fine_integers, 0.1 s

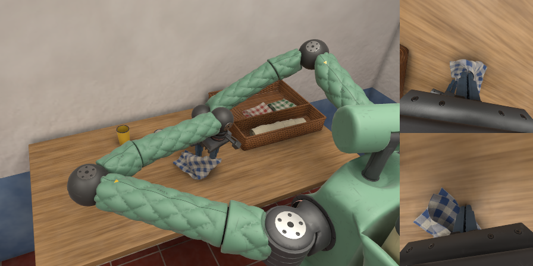R 714 128 14, -2 5 -100, -2 -100 -5, 2. L 581 140 117, 17 -1 -99, -19 98 -4, 2. Base. Camera -225 696 1019, 67 -40 -63, -49 -87 4
71401,12843,1365,-30887,240,298,178,58140,13956,11721,-2880,29570,-410,190,0,0,0

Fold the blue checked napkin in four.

71377,12837,1112,-30898,242,301,161,58131,13948,11731,-2898,29567,-412,92,3,-3,-3
